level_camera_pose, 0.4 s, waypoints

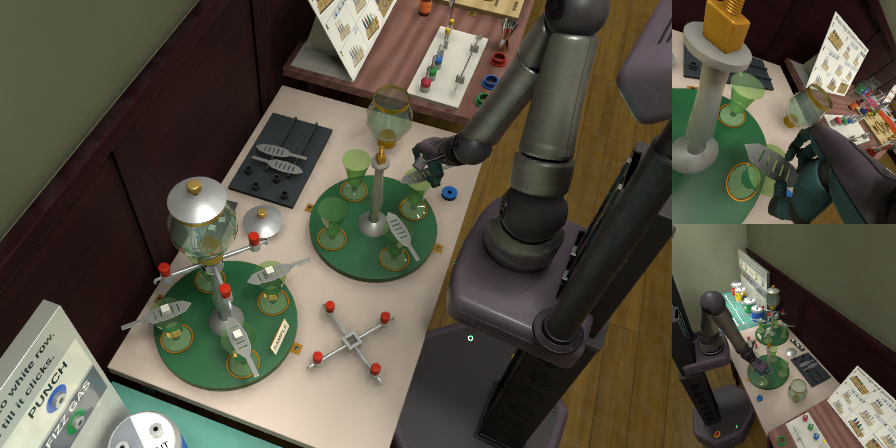R 236 1192 1011, 0 100 0, -41 0 91, 17, tips 17 25 107, 17 68 108, 6 45 63, -10 42 56, -22 41 51. Base. Camera 1335, 2 81 59, 100 -2 0
R559798503500600500459500591017t500500500i500500500m500500500r500500500l500500500 B500500500

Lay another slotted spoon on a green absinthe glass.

R559800503500600500459500591001t501507497i501493497m500499501r500499500
